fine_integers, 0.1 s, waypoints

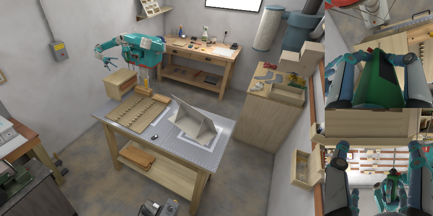R 332 -151 1227, -1 96 -29, -72 20 67, 126, tips 0 -73 123, 73 0 123, 0 73 124, -73 0 123. L 269 2 1317, -2 0 -100, -48 88 1, 36, tips 0 24 122, 25 0 122, 0 -25 122, -24 0 121. Base. Camera 1641 1237 2123, -67 -39 -63, -51 86 0
33195,-15126,122657,-8665,20349,15119,12610,0,-7302,12337,7285,0,12341,0,7270,12352,-7310,0,12347,26929,247,131682,7796,-30223,-140,3562,0,2418,12169,2526,0,12168,0,-2484,12151,-2387,0,12141,0,0,0

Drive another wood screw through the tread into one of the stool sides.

33091,-15100,122658,-8666,20347,15118,12610,0,-7292,12342,7275,0,12347,0,7260,12359,-7227,0,12371,26929,247,131082,7796,-30293,-184,2184,0,-645,10206,-1545,0,9009,200,1616,9051,1515,0,9338,2,1,4
